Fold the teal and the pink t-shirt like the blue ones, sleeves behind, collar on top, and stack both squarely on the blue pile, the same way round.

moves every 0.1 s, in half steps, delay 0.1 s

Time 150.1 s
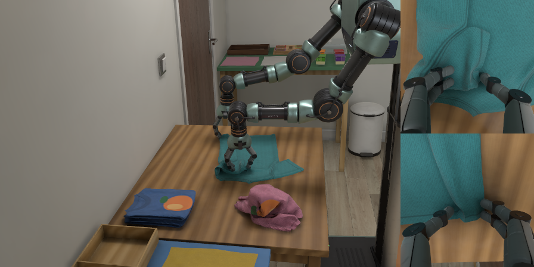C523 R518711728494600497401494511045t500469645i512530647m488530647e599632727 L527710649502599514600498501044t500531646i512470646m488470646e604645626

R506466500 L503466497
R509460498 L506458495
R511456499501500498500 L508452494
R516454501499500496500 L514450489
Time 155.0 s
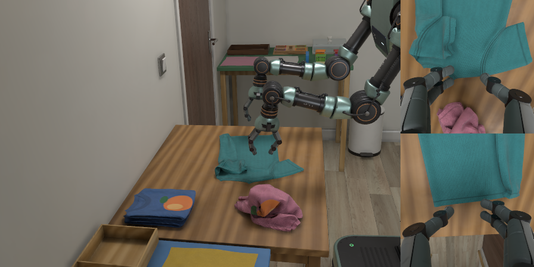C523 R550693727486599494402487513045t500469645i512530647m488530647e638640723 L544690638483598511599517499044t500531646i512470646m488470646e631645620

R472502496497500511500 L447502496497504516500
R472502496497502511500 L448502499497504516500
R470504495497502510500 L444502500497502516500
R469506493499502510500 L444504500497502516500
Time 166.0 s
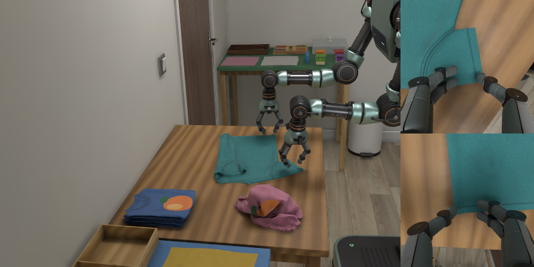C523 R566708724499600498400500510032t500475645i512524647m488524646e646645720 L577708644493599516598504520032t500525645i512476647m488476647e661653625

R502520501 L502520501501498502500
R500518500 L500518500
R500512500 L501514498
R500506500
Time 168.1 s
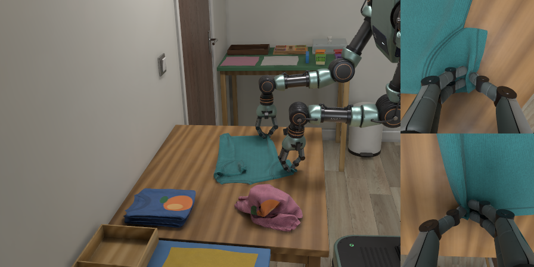C523 R562713724498600498401499510001t500491646i512509647m488509646e642642721 L574712644491598516597505522001t500510646i512493647m488492646e658653623

Rt500501500i500494500m500496501 L496504499t500494499i500506499m500505500
R498502499i500494499m500495500 Lt500498499i500506499m500505500
Ri500493499m500494500 Lm500506500
Rt500504498i500497498m500498499 L501504498t500488495i500508497m500507497
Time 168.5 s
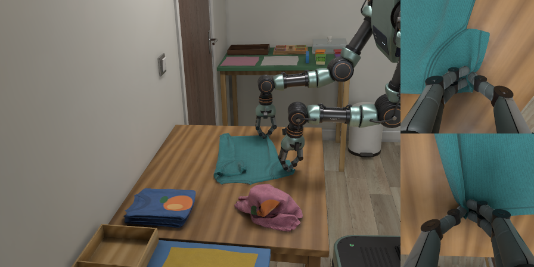C523 R561713724498600498401498510000t500489647i512506648m488506647e641642721 L573712644491598516597506522000t500510647i512496647m488495647e657653623

Rt500513494i500491496m500492496 Lt500479490i500513493m500512493
R504504499t500522489i500485492m500486492 Lt500472484i500518489m500517489
Rt500527485i500480489m500481490 Lm500518490
Lt500474485
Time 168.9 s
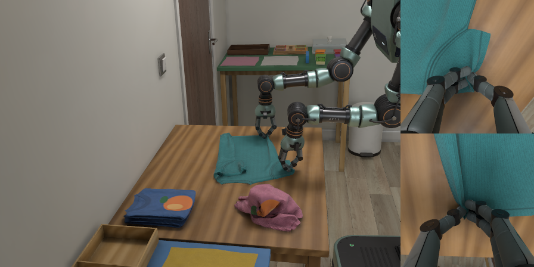C523 R561713724498600498401499510000t500491646i512504647m488505647e641642721 L573712644491598516597505522000t500508646i512499646m488495646e657653622

Ri500481490 Lm500518491
hold
R504500501 L502498499501500498500
R502498501 L502490499500502494500
R500494500499500498500 L498478499501506490500
R500490500497500497500 L494468500502508486500
R498488501494500498500 L491462502503508484500
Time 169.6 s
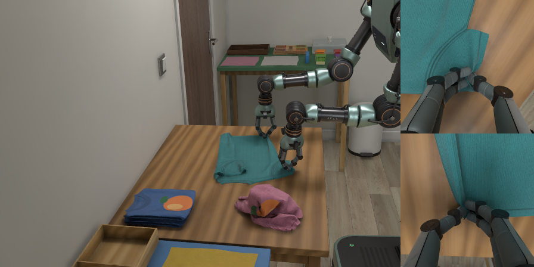C523 R561712724500600497400500510000t500491646i512504647m488505647e640642722 L573710644496598517598500520000t500508646i512499646m488495646e653652622

R498488501494500498500 L489456503501510484500
R496488501497500497500 L484456504503510489500
R495488503497500497500 L480458502506510493500
R495490503499500498500 L477462501506510500500
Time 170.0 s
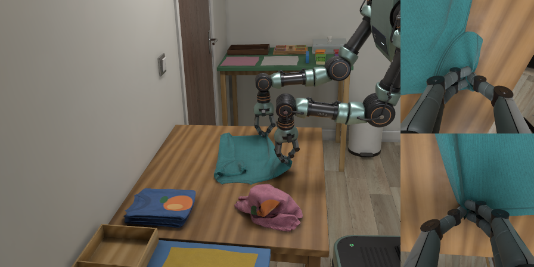C523 R560710724501600494401502510000t500491646i512504647m488505647e638640723 L570702644507598519599491513000t500508646i512499646m488495646e644650621

R496490501499500498500 L472464502508510502500
R496492501499500498500 L470468503508508502500
R494492500497500497500 L468472503508508502500
R493494502497500497500 L465476504507508504500
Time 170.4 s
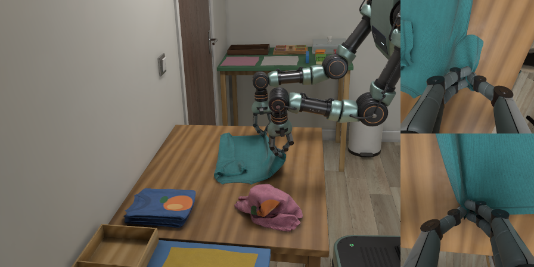C523 R559709725503600493401504510000t500491646i512504647m488505647e635638724 L564695645507597524599491506000t500508646i512499646m488495646e637648619

R493494502497500495500 L463478505507508504500
R493494502 L461480505507508506500i500517491
R491492502499500498500 L460482502507508506500
R493496502499500498500 L461486503507506504500
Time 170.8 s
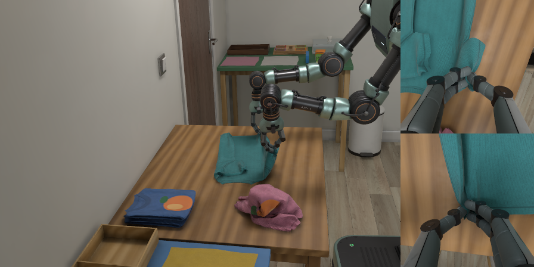C523 R557708725506599491401507510000t500491646i512504647m488505647e631635726 L555691646506596528600494500000t500508646i512499646m488495646e630645618

R493496502499500496500 L465488504507506504500
R496498501 L471492506
R496496501498500499500 L478494504503504503500
R500498500498498499500 L487496502
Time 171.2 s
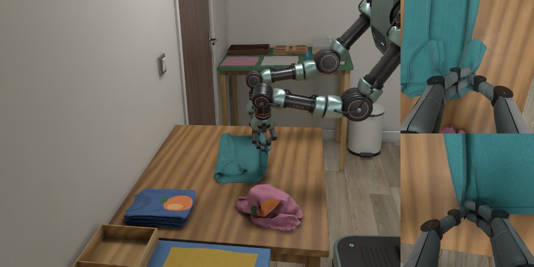C523 R555708725509599491401510510000t500491646i512504647m488505647e628633726 L549689647505595531600496496000t500508646i512499646m488495646e625642617

R502496501
R502496501500500500500
hold
hold
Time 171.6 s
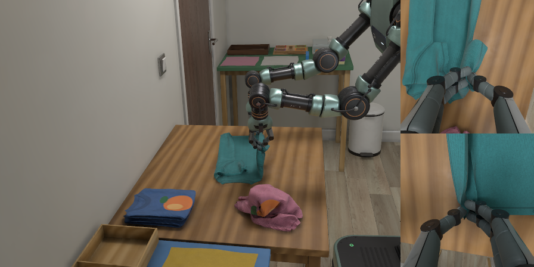C523 R555707725509599490401510509000t500491646i512504647m488505647e627632727 L547689647504595532600497495000t500508646i512499646m488495646e623641617

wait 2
R504498499
hold
R508498500 L508498502 B502501500
R513498504 L513498504 B505502500
R519498506 L519498506 B508503501
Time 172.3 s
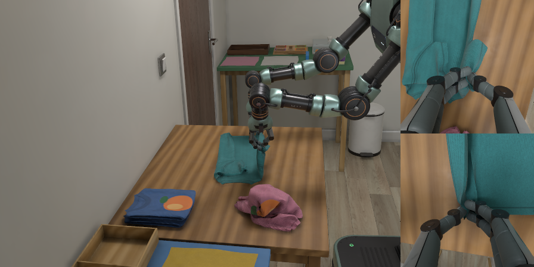C523 R555707725509599490401510509000t500491646i512504647m488505647e628633727 L547689647504595532600497495000t500508646i512499646m488495646e623642617

R523498507 L521498506 B510504501
R529500507 L525498508 B512505501
R533500508 L529498509500502500500 B514506501
R531498507 L531498509 B514506501
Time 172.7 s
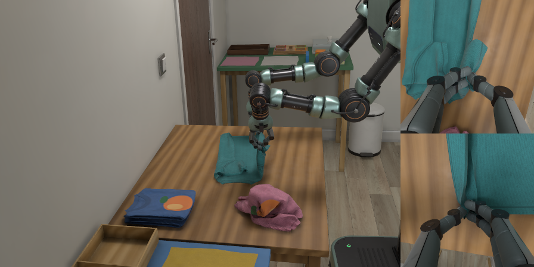C523 R555708725509599490401510509000t500491646i512504647m488505647e629638725 L547689647504595532600497495000t500508646i512499646m488495646e623644617

R529496509 L531498509 B513506501
R527498508 L527498508 B512505501
R527498508500502500500 L524498505 B510504501
R519498506 L517498505 B508503501
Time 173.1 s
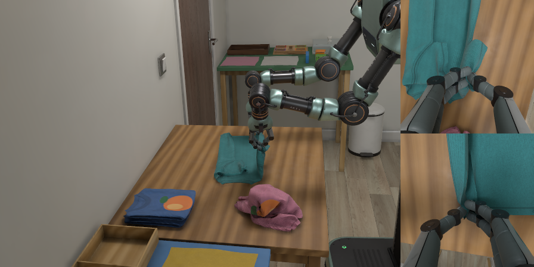C523 R555708725509599490401510509000t500491646i512504647m488505647e629642724 L547689647504595532600497495000t500508646i512499646m488495646e622646617

R511498503 L511498503 B504502501
hold
R508498500 L507496498 B501500500
R509496498 L509496498 B503500500
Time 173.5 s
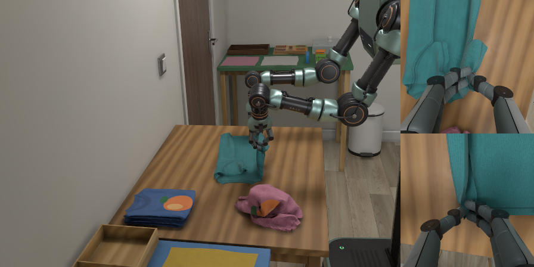C523 R555708725509599490401510509000t500491646i512504647m488505647e629643724 L547689647504595532600497495000t500508646i512499646m488495646e622647617

R511498499 L511498499 B505500500
R511500497 L511500497 B506500500
R515500498 L516500496 B508500500
R522498496 L522498496 B510500500
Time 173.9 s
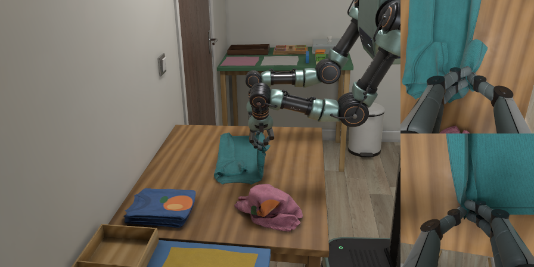C523 R555708725509599490401510509000t500491646i512504647m488505647e629644723 L547689647504595532600497495000t500508646i512499646m488495646e622648617

R524498497 L524498497 B511500500
R526498495 L526500497 B512500500
R528498496 L528498496 B513500500
R531498495 L531498495 B515500500
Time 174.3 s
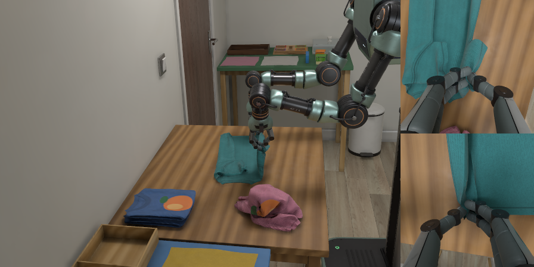C523 R555707725509599490401510509000t500491646i512504647m488505647e629647723 L547689647504595532600497495000t500508646i512499646m488495646e622649618

R531498495 L533498495 B515500500
R533498493 L535498496 B516500500
R535498494 L535498496 B517500500
R537498495 L535498496 B517500500
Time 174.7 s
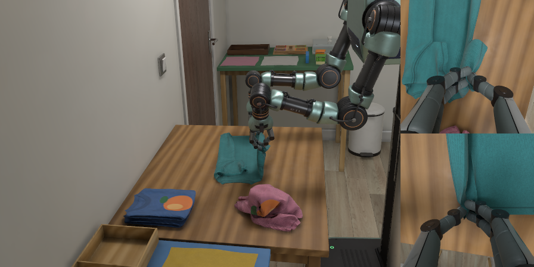C523 R555707725509599490401510509000t500491646i512504647m488505647e629649722 L547689647504595532600497495000t500508646i512499646m488495646e622651618

R535500496 L535500494 B517500500
R537500495 L537498495 B517500500
R537498495 L537498495 B518500500
R535498496 L535498496 B517500499
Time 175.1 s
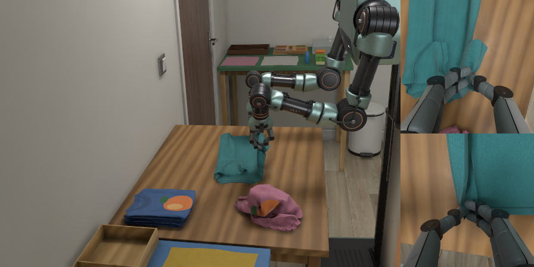C523 R555708725509599490401510509000t500491646i512504647m488505647e629651721 L547689647504595532600497495000t500508646i512499646m488495646e622653619

R533498495 L533498493 B517500499
R531500495 L531498495 B515500500
R531498495 L533500495 B515500501
R528498496 L528498496 B513500500
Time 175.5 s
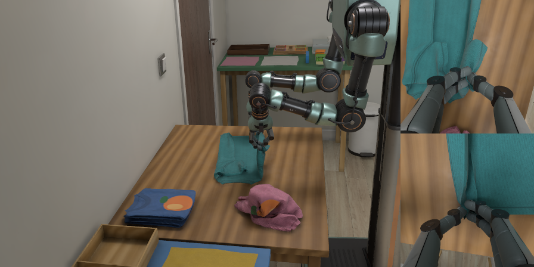C523 R555708725509599490401510509000t500491646i512504647m488505647e629652721 L547689647504595532600497495000t500508646i512499646m488495646e621653620

R528498498 L526498495 B512500500
R524498497 L524498497 B511500500
R522498496 L521498498 B510500500
R518498497 L517498499 B508500500
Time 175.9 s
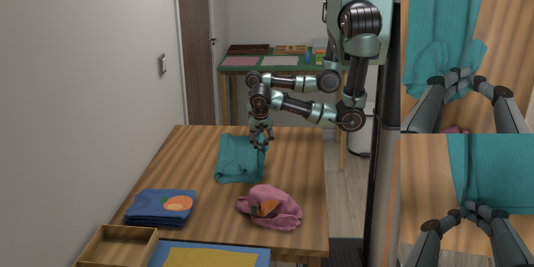C523 R555707725509599490401510509000t500491646i512504647m488505647e629653720 L547689647504595532600497495000t500508646i512499646m488495646e621653621

R513500498 L513498498 B506500500
R511498497 L513498498 B505500500
R509498498 B503500500
hold
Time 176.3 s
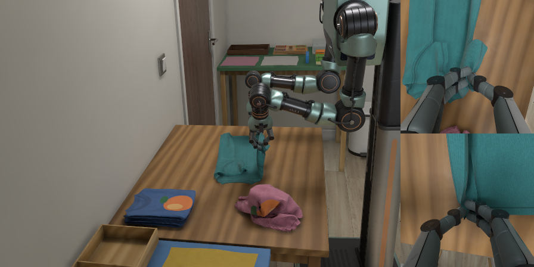C523 R555707725509599490401510509000t500491646i512504647m488505647e629653720 L547689647504595532600497495000t500508646i512499646m488495646e621653621

hold
hold
hold
R500498500501500498500 L494498500500502500500
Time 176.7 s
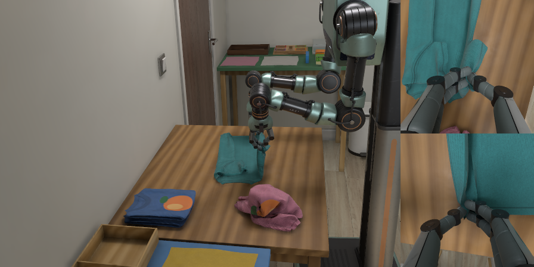C523 R555708725509599490401510509000t500491646i512504647m488505647e629653720 L547689647504595532600497495000t500508646i512499646m488495646e621653621

R498498501499500496500 L485500502499506498500
R494496500500500494500 L476502503499508498500
R491496502500498492500 L470502503499510496500
R492498500501498490500 L465504504499512496500
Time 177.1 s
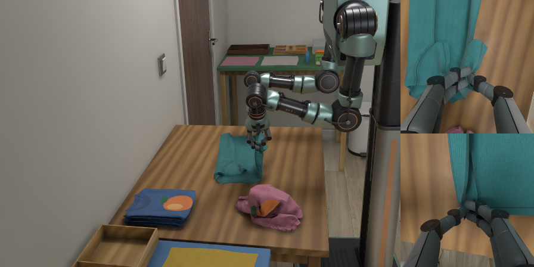C523 R554707725512599490401513509000t500491646i512504647m488505647e625653720 L543689647507595531599496491000t500508646i512499646m488495646e614653621

R491498502499500489500 L463508505497514495500
R492498500499500489500 L463510505497514495500
R491498502499500489500 L465510506496514493500
R491498502501500490500 L465512504495512490500
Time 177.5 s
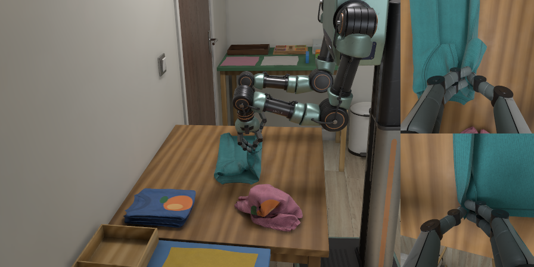C523 R552707725520597490403521508000t500491646i512504647m488505647e619652722 L535691648514595529598491481000t500508646i512499646m488495646e603651622

R491498502501500490500 L468516503495512490500
R492500500501500490500 L470520503495512488500
R492500500500500492500 L470522503493512488500
R492500500500502492500 L472524504493510488500
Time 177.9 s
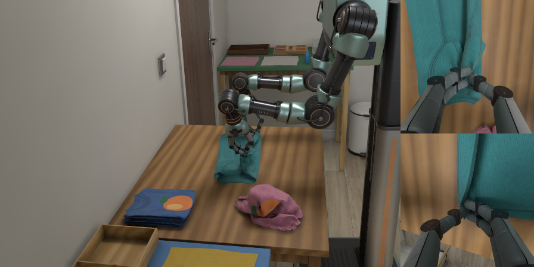C523 R550707726527596491404528509000t500491646i512504647m488505647e613651722 L529695649525594523594482473000t500508646i512499646m488495646e591648624

R491502502500502492500 L474524505493510488500
R493504502501502490500 L476528503493510488500
R493504502500502492500 L476528503493510488500
R494504500502500492500 L480528502493508489500
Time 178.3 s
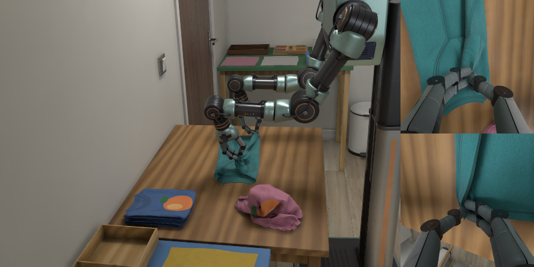C523 R548708726534594491407534510000t500491646i512503647m488505647e608649724 L523701649536592517590471467000t500508646i512499646m488495646e579641625

R494504500502500494500 L483526501493508489500
R496504501502502494500 L489522501494506492500
R498502501 L494516500495504494500
R500500500501500498500
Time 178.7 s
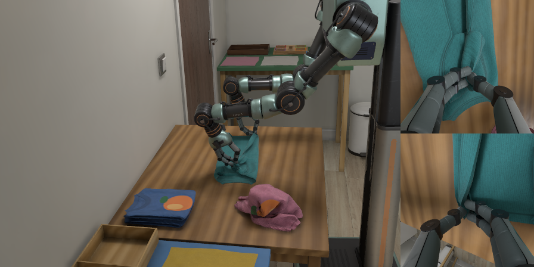C523 R547709726537592492408538511000t500491646i512503647m488505647e604648724 L519706650543590511586463464000t500508646i512499646m488495646e571635627

hold
hold
hold
hold
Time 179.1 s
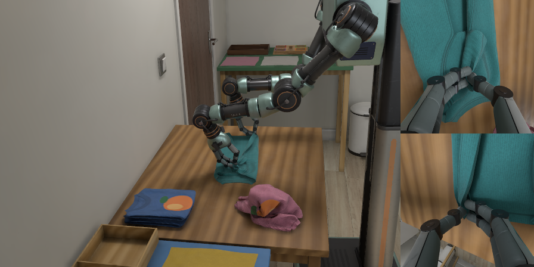C523 R547709726538592492409539511000t500491646i512503647m488505647e604647724 L519707650544589510585462464000t500508646i512499646m488495646e569634627

hold
R500500500
hold
hold
hold
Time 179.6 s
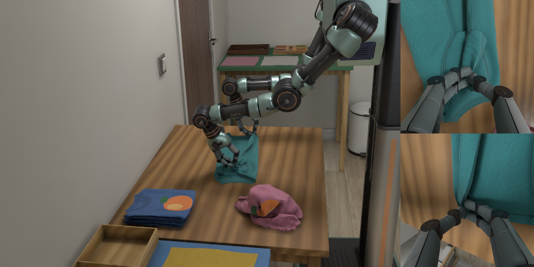C523 R547710726538592492409539511000t500491646i512503647m488505647e603647724 L519707650544589510585462464000t500508646i512499646m488495646e569634627

R504498499 L507500498
L511500497499498502500
R507498498499500502500 L515502498501496502500
R509498498 L517502499501496504500
R509500498 L518504495501496504500
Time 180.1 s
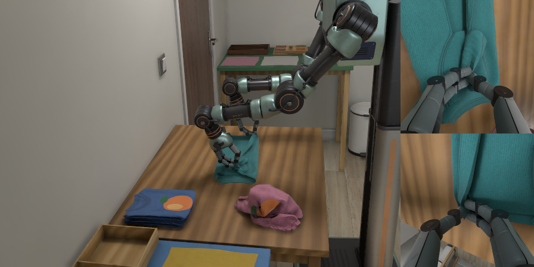C523 R547710726538592492408538511000t500491646i512503647m488505647e605648724 L521708650543590511586463466000t500508646i512499646m488495646e573637627

R509500498499500502500 L520504496499496504500
L518502497499496502500
R506498500 L513500500499496502500
L509500498
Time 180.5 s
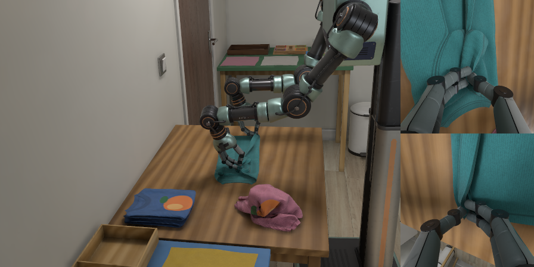C523 R548710726537593491408538511000t500491646i512503647m488505647e606648724 L524709649540591512588465468000t500508646i512499646m488495646e578641626

L504500499
R501498498502500501500
hold
hold
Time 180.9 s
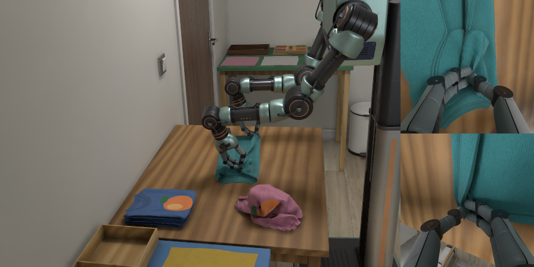C523 R548710726537593492408537511000t500491646i512503647m488505647e606648723 L525709649540591512589466469000t500508646i512499646m488495646e578641626

R502500501
R502498501t500522488i500485492m500485492 Lt500478487i500513492m500515492
Rt500507495i500499497m500498497 L500496500t500493494i500499497m500501497
R500496500t500490499i500515500m500514500 L498496499t500511499i500483500m500486500
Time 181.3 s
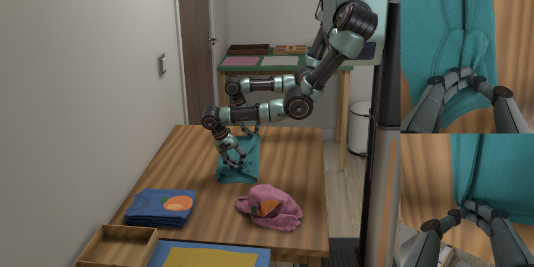C523 R548710726537593492408537512000t500491646i512504647m488505647e606648723 L525709649540591512589466469000t500508646i512499646m488495646e578641626

R498496501t500483500i500518500m500518500 L498494499t500518500i500482501m500481501
R498494501t500481501i500521501m500520501 L498496499t500520501i500477501m500480501
Rt500489500i500512500m500511500 L498494501t500511501i500487501m500489501
R500496500t500497500i500505500m500504500 Li500493500m500496500
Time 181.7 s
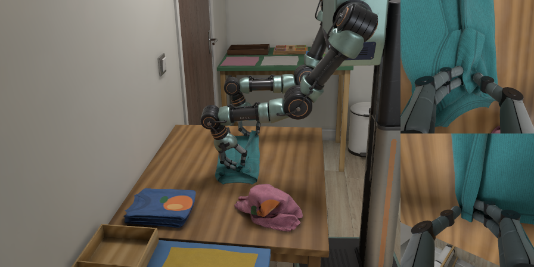C523 R548709726537593492408537512030t500475646i512522647m488523647e606648723 L524709649540591512589465469029t500524645i512479646m488477646e578640626

R498496499 L500494500i500499500
R498494499 L498494499t500499500
R498494499
L498496499
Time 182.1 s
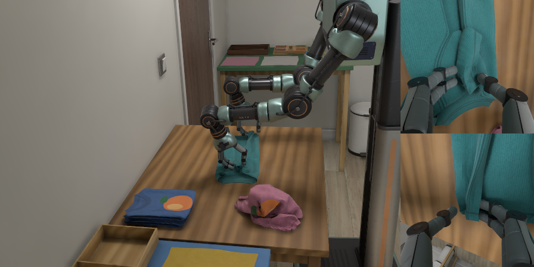C523 R547709726537593492408537512033t500474646i512524646m488524646e605648723 L523708649540591512589466469033t500526646i512475646m488475647e577640626

R500496500 L500496500
L500496500
L502496501
R502498501
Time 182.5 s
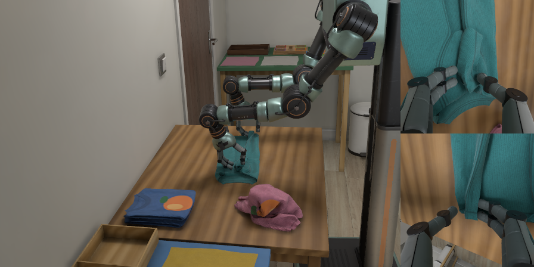C523 R547708726537593492408537511033t500475646i512524646m488524646e605648724 L523707649540591512589466469033t500525646i512475646m488475647e577640626

hold
hold
R498498499499500504500 L500498500501500504500
R496500501500500506500 L498498501502498507500
R493500502501500511500 L497498503501496511500
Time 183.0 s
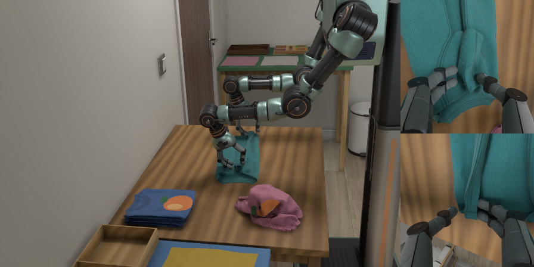C523 R546708726535593492407535511033t500475646i512524646m488524646e605648724 L522707649537592513590468469033t500525646i512475646m488475647e578640626

R493500504502500515500 L495498503500496513500
R491502503501500517500 L493498504500494515500
R488502505501502517500 L491496503501494517500
R486502504501502517500 L489498503501494519500
